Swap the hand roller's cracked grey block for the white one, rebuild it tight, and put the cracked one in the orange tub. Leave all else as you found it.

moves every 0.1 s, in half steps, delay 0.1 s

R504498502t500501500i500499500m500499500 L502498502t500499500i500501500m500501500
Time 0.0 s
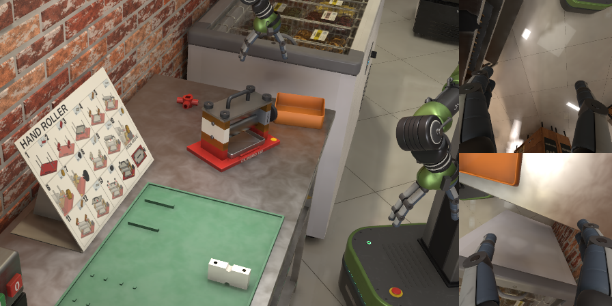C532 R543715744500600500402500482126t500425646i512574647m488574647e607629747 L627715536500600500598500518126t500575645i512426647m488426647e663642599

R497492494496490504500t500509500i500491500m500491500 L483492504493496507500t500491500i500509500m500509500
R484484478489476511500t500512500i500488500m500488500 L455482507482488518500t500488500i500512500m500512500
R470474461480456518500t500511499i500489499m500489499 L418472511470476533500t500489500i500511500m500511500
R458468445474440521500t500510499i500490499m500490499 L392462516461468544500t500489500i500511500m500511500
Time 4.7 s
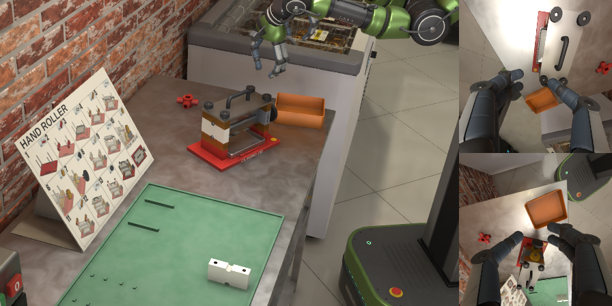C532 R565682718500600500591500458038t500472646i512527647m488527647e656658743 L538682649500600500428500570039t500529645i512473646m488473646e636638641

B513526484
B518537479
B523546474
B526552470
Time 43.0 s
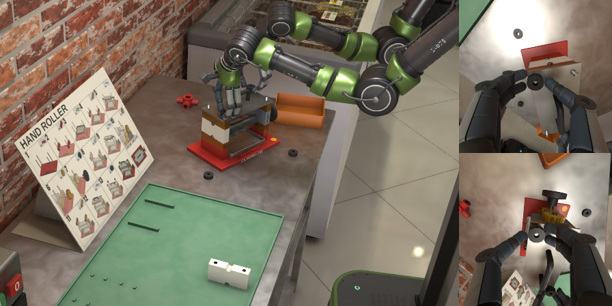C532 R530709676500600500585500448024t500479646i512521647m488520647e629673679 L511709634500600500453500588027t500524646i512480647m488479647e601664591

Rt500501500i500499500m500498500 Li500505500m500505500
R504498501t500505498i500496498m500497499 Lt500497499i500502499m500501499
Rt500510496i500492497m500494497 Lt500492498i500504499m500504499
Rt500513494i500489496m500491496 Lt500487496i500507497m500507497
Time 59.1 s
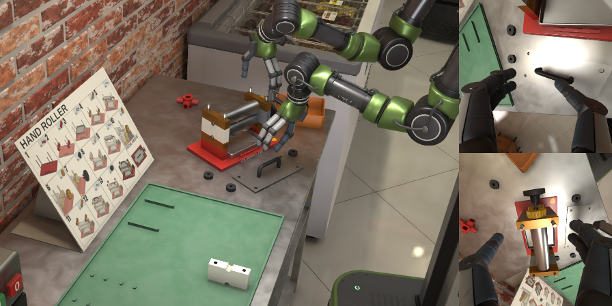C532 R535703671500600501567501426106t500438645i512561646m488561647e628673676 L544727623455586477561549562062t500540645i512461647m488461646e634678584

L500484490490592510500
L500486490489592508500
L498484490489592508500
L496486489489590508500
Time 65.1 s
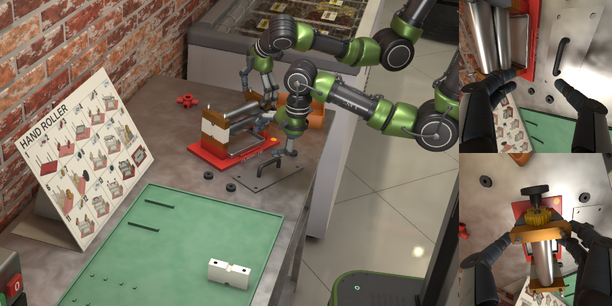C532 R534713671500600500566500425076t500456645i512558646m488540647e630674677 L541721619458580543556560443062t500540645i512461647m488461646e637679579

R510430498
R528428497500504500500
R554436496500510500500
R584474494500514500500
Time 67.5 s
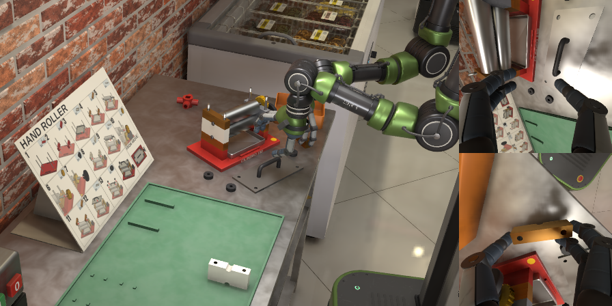C532 R569744669500600499543500410075t500457645i512559646m488539646e658680683 L542721619458580543556560443062t500540645i512461647m488461646e637679579

Rt500506500i500492501
R502504500t500499500i500501500m500501500
Rt500498500i500502500m500502500
Rt500497500i500503500m500504500
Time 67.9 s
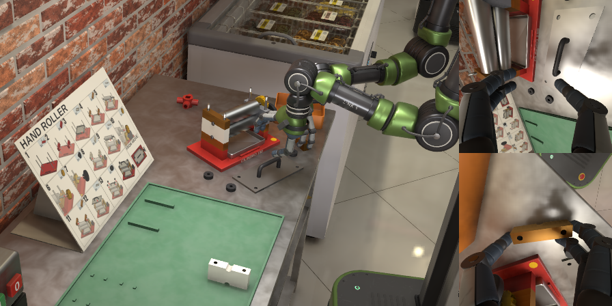C532 R568746669499600500542500409077t500456645i512561646m488539646e657680683 L542721619458580543556560443062t500540645i512461647m488461646e637679579

Rt500496500i500503500m500505500
Rt500485500i500510501m500520500
Rt500484500m500525499
Rt500488500i500504501m500519499
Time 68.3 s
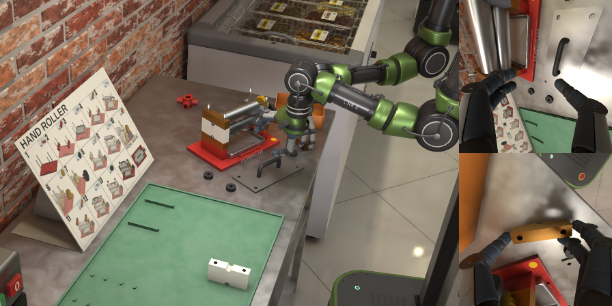C532 R569746669499600500541500409090t500449645i512567646m488547647e657680683 L542721619458580543556560443062t500540645i512461647m488461646e637679579

Ri500497500m500506499
Rt500499500i500494500m500498500
R504498497i500493500
R503494495i500493500
R505478495
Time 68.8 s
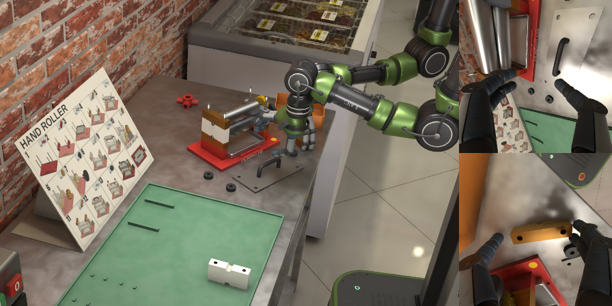C532 R569746669499600500542500409109t500438645i512566647m488562646e657680683 L542721619458580543556560443062t500540645i512461647m488461646e637679579

R503456495
R497422496500498500500
R491392494502496500500
R478372490500492500500
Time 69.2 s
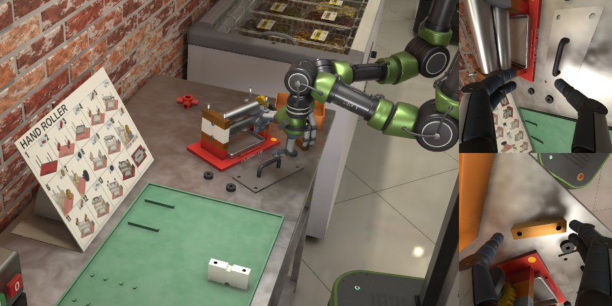C532 R569741668499600500542500409106t500438645i512561647m488562646e658680683 L542721619458580543556560443062t500540645i512461647m488461646e637679579

R464364484500490500500
R455362480500488498500
R444364476502488498500
R435372470502486498500
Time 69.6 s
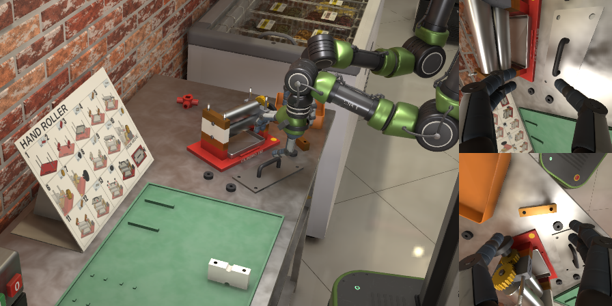C532 R564721666499600500546500411106t500438645i512561647m488562646e653679681 L542721619458580543555560443062t500540645i512461647m488461646e637679579

R422382464502486500500
R404404457500484500500
R389428452500484500500
R378460448500484500500
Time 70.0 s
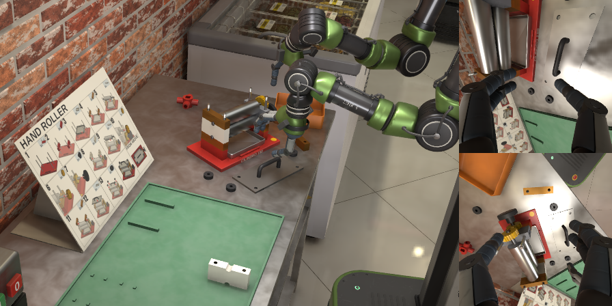C532 R553703661499600500552501415106t500438645i512561647m488562646e639676675 L542721619458580543556560443062t500540645i512461647m488461646e637679579

R369484446500486500500
R367504444500486500500
R367512442500486500500
R367518442500486502500
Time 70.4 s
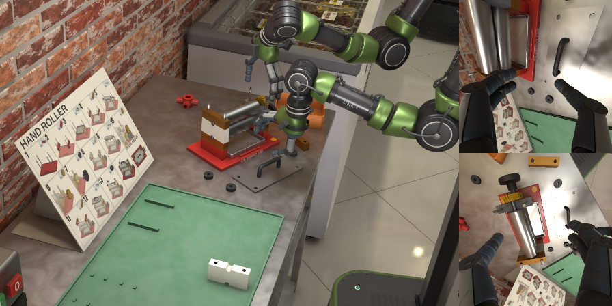C532 R533699653500600501559500419106t500438645i512561647m488562646e621669668 L542721619458580543556560443062t500540645i512461647m488461646e637679579

R369518444498486502500
R382514449498488502500
R402508456498490502500
R436506472
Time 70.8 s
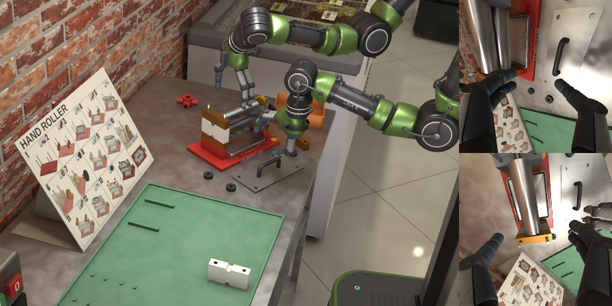C532 R513701645501600501565500424106t500438645i512561647m488562646e604656662 L542721619458580543556560443062t500540645i512461647m488461646e637679579

R466506484
hold
hold
hold
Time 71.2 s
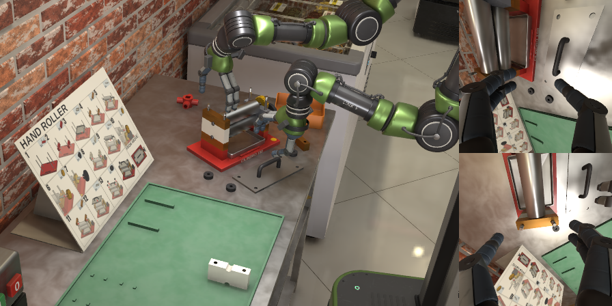C532 R505703641501600501567500425106t500438645i512561647m488562646e597648659 L542721619458580543556560443062t500540645i512461647m488461646e637679579

hold
hold
hold
R504518499
R506534497
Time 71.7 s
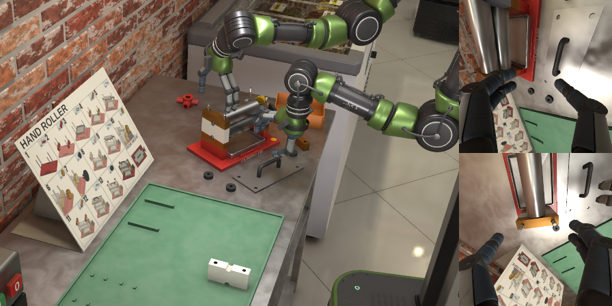C532 R505703641500600501567500425106t500438645i512561647m488562646e597648659 L542721619458580543556560443062t500540645i512461647m488461646e637679579

R506552497
R504558499
R500558502
R499554506498498500500
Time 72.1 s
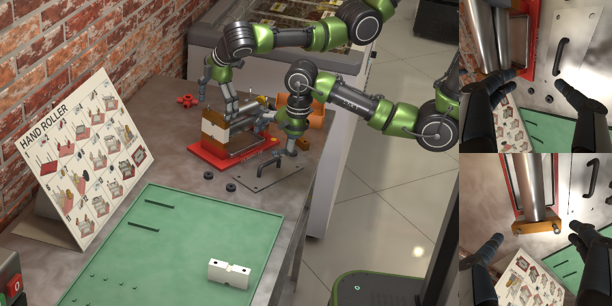C532 R505710640500600501567500425106t500438645i512561647m488562646e597648659 L542721619458580543556560443062t500540645i512461647m488461646e637679579

R499538506
hold
hold
Rt500505500i500496500m500495500
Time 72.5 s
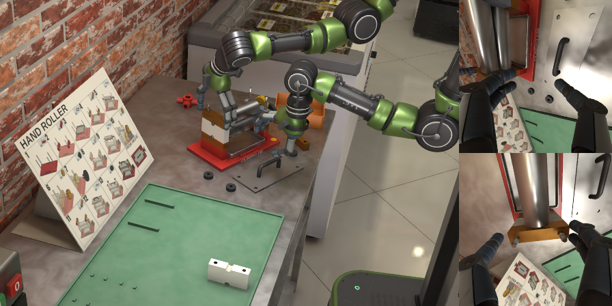C532 R504716641500600500567500426106t500438645i512561647m488562646e596647659 L542721619458580543556560443062t500540645i512461647m488461646e637679579

Rm500494500
R502500502t500505500i500495500m500494500
Rt500505500i500495500m500494500
Rt500506500i500501500m500494500
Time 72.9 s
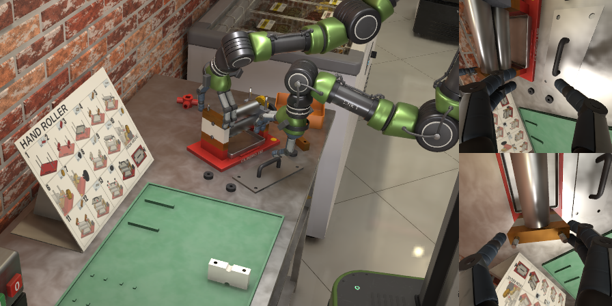C532 R504717641500600500567500426096t500443645i512557647m488556646e596647659 L542721619458580543556560443062t500540645i512461647m488461646e637679579

Rt500506500i500501500m500499500
Rt500506500
Rt500506500
Rt500505500
Rt500501500i500499500m500498500
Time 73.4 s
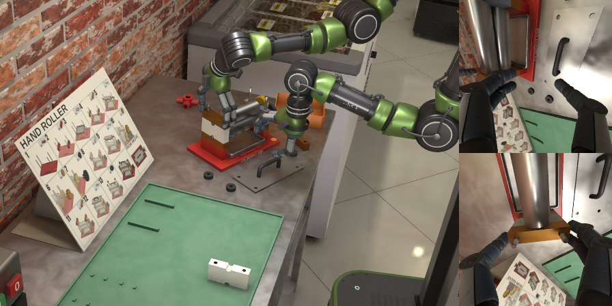C532 R504717641500600500567500426088t500452645i512559646m488555646e596647659 L542721619458580543556560443062t500540645i512461647m488461646e637679579

Rt500509500i500492501m500491501
Rt500518499i500484501m500484501
R504498501t500524497i500480501m500481500
Ri500479501m500488500
Rt500526495i500473499m500492499
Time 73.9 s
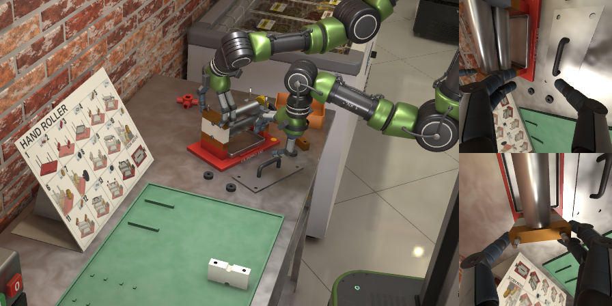C532 R504717641500600500567500426077t500455645i512558646m488540647e596647659 L542721619458580543556560443062t500540645i512461647m488461646e637679579

Ri500472500m500497500
Rt500525496
Rt500524496i500471499
hold
R506500499
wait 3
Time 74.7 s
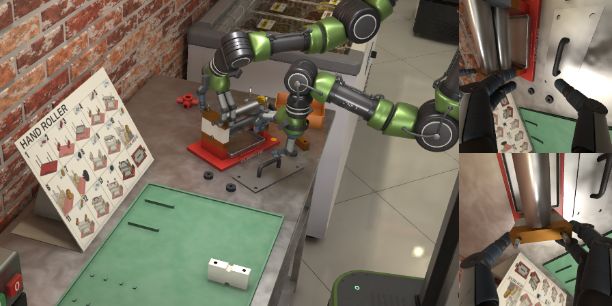C532 R504717641500600500567500426075t500456645i512558646m488539647e596647659 L542721619458580543556560443062t500540645i512461647m488461646e637679579

R508480498
R508462498
R508444498
R508434498
R508430498
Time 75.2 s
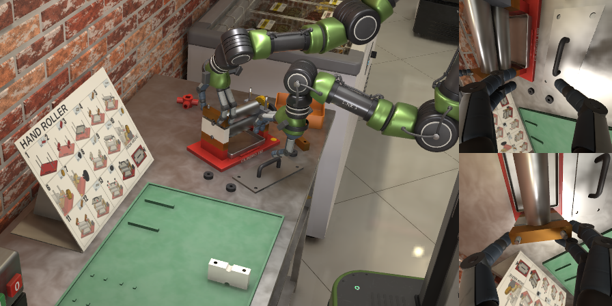C532 R504715641500600500567500426075t500456645i512558646m488539647e597648659 L541721619458580543556560443062t500540645i512461647m488461646e637679579

R507430503500500500500
R511438526
R515454558
R518484594
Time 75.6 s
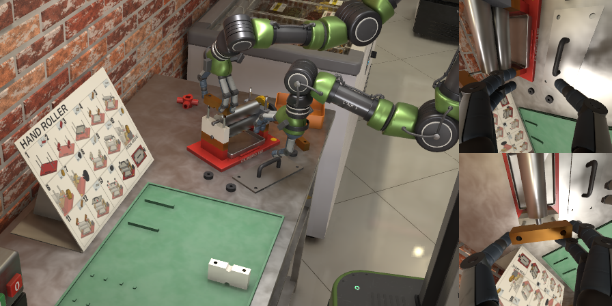C532 R504704642500600500567500426075t500457645i512559646m488539647e598649660 L542721619458580543556560443062t500540645i512461647m488461646e638679579

R519512621
R520534637500500498500
R521544643
R523550642
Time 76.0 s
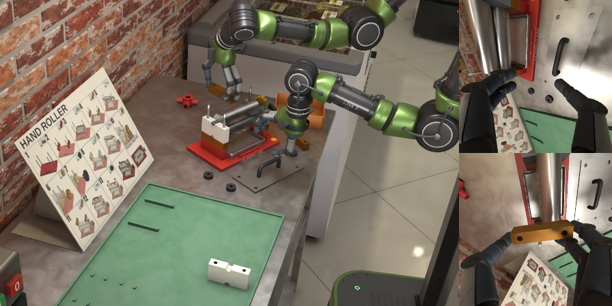C532 R507704657500600500567500426074t500458645i512560646m488538647e602656668 L542721619458580543556560443062t500540645i512461647m488461646e637679579

R525552642
R526556638i500468500m500498499
R524564636500502500500
R522576628
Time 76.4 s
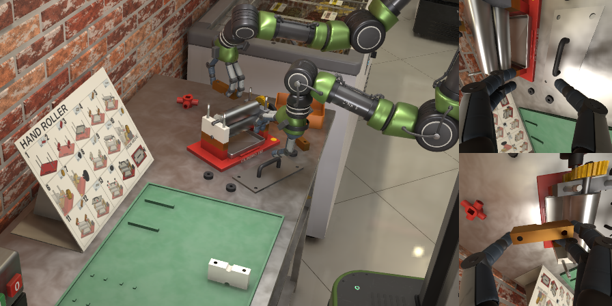C532 R510713679501600500567499426074t500458645i512560646m488538647e607662677 L542721619458580543556560443062t500540645i512461647m488461646e637679579

R521588620
R519598612500502502500
R519604600
R514602575
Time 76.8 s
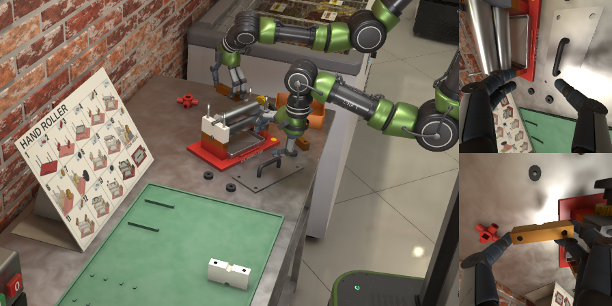C532 R513726698501600499566499425074t500458645i512560646m488537646e611664685 L542721619458580543556560443062t500540645i512461647m488461646e637679579

R511594549
R507564525
R504534509
hold
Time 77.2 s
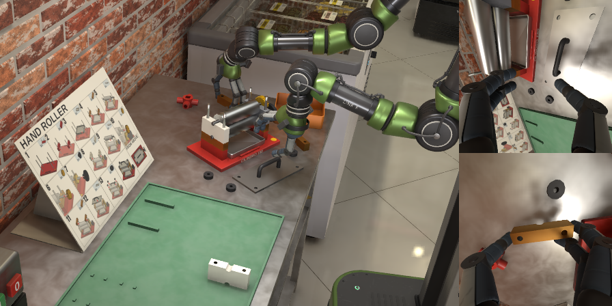C532 R514741708500600499566499425074t500458645i512560646m488537646e610664689 L542721619458580543556560443062t500540645i512461647m488461646e637679579

hold
hold
hold
R498508502502502500500 L490488522
R497518505502504498500 L476478547
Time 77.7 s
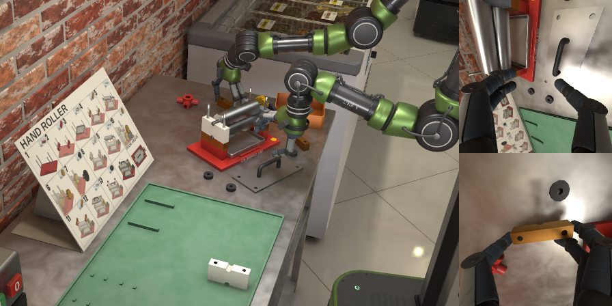C532 R514743708500600499566500425074t500458645i512560646m488537646e610663689 L542721619458580543556560443062t500540645i512461647m488461646e637679579

R497522505 L462464577
R498518502t500517498i500476501 L453458595
R500510502t500506500i500492501m500499500 L447452606
Rt500499500i500501500m500501500 L446450610
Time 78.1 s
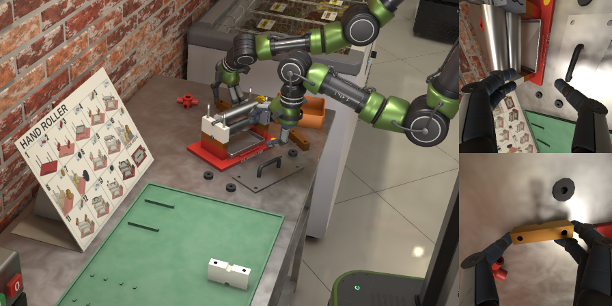C532 R514746709501600500564499424074t500458645i512560646m488537646e606661689 L537717628458580543556560443062t500540645i512461647m488461646e630677583

R504498497t500498500i500502500m500502500 L446448612
R507494495t500496500i500502500m500504500 L446448610
R507478495t500496500i500503500m500505500 L452450599
R507454493t500484500i500509501m500521500 L459456581
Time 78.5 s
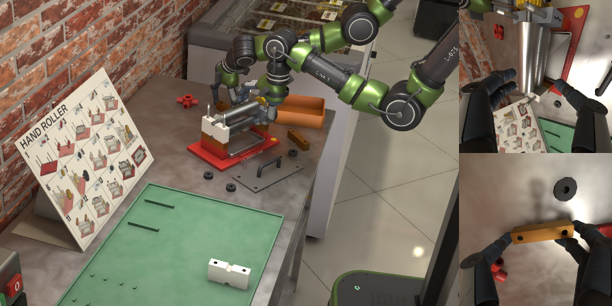C532 R514746709501600500564500423079t500455645i512563645m488539646e606661689 L528710645458580543556560443062t500540645i512461647m488461646e618672592

R503420483500498502500t500481500i500510501m500526499 L476470554
R502396467500496502500t500487500i500504501m500517500 L487484529
R498396447i500497501m500506500
R498416435500496502500t500500501i500494500m500499500 L500500500
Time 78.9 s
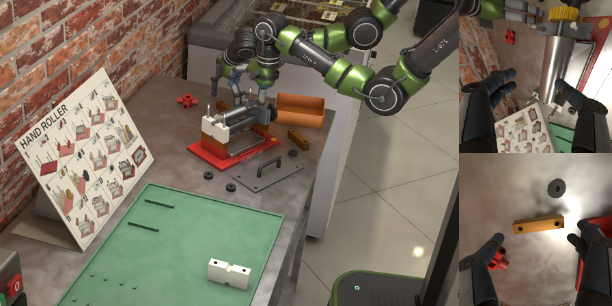C532 R514737707500600500565500424113t500438645i512573646m488562646e610664688 L523705655458580543556560443062t500540645i512461647m488461646e610668598

R498446445t500501500i500493500 L502500498
R500472465500498500500t500501500i500494500m500499500
Ri500494500
hold
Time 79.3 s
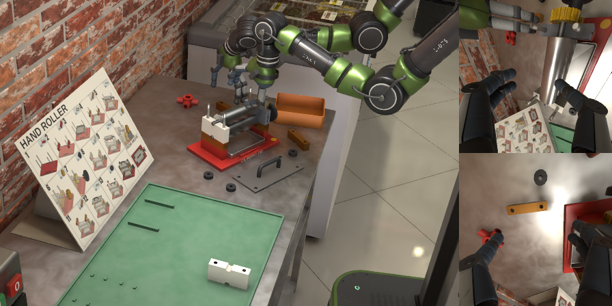C532 R513727699499600501566501425108t500438645i512565647m488561646e612665685 L523705655458580543556560443062t500540645i512461647m488461646e610667599

hold
hold
hold
hold
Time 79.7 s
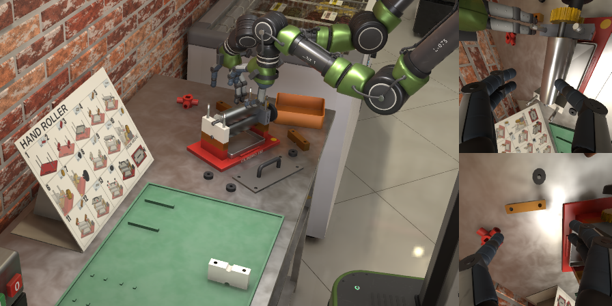C532 R513726698499600500566501425106t500438645i512561647m488561646e612665685 L523705656458580543555560443062t500540645i512461647m488461646e610667599

L502498498
L501498496
hold
hold
hold
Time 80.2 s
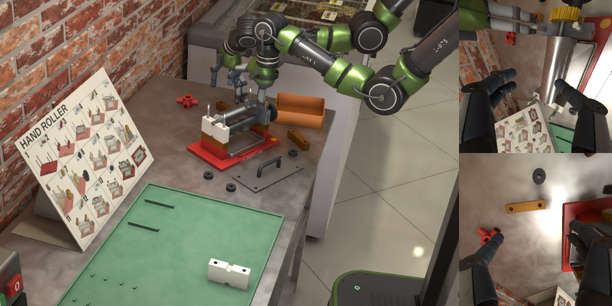C532 R513726698499600500566501425106t500438645i512561647m488561646e612665685 L523705655458580543556560443062t500540645i512461647m488461646e610668599

hold
L504520499
L504540501
L504560501
L502568502
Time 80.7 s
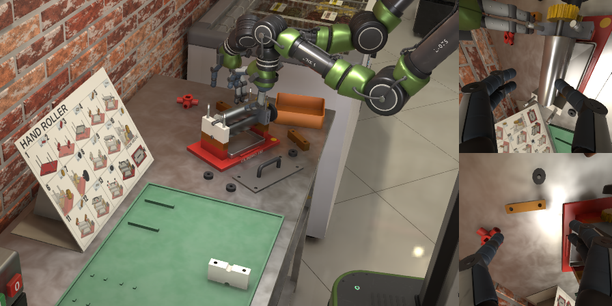C532 R513726698499600500566501425106t500438645i512561647m488561646e612665685 L523708655458580543556560443062t500540645i512461647m488461646e610668598

L502570500
L502564500
L502546500
hold
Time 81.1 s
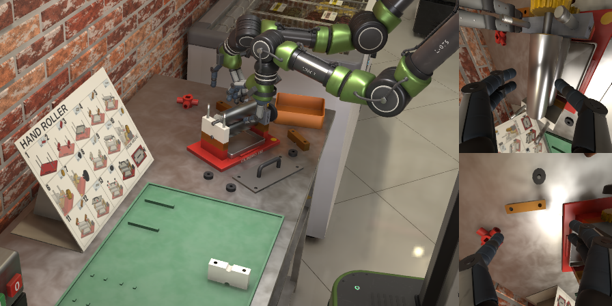C532 R513726698499600500566501425106t500438645i512561647m488561646e612665685 L523719656458580543556560443062t500540645i512461647m488461646e611668598

hold
Lt500496500i500504500m500504500
Lt500488500i500512500m500512500
Lt500488500i500512500m500512500
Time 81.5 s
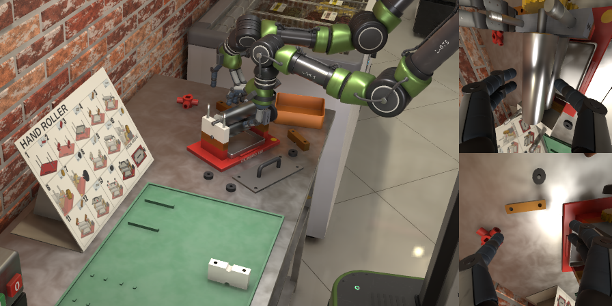C532 R513726698499600500566501425106t500438645i512561647m488561646e612665685 L523721656458580543556560443058t500538645i512463647m488463647e611668598

Lt500488500i500512500m500512500
Lt500491498i500507499m500507499
Lt500477492i500517495m500516495
Lt500465483i500527490m500527490
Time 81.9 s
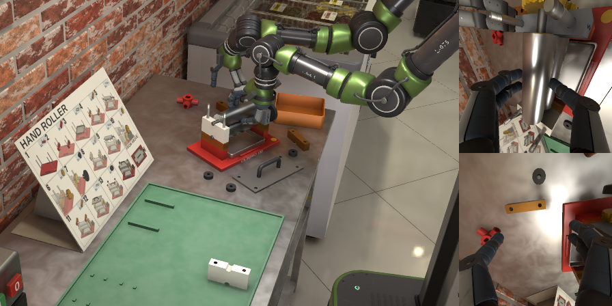C532 R513726698499600500566501425106t500438645i512561647m488561646e612665685 L523721656458580543556560443039t500529646i512472647m488472647e611668598

L502498500t500465483i500528489m500527489
Lt500465483i500530488m500530489
L502498498
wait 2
R502472500 L502472500
R502442498 L502444500
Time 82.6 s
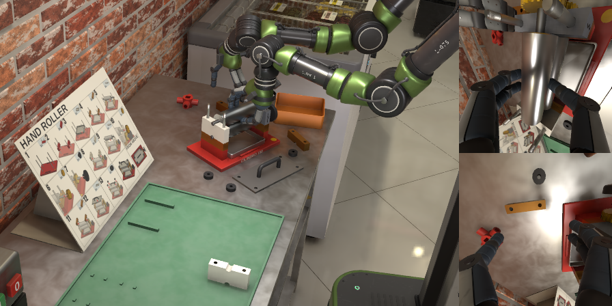C532 R513726698499600500566501425106t500438645i512561647m488561646e612665685 L523721656458580543555560443037t500527644i512473647m488473646e611669598

R503408495 L502416500
R512388488 L503402493502500502500
R529390468 L495408462501500504500
R547404446 L484422428501500506500
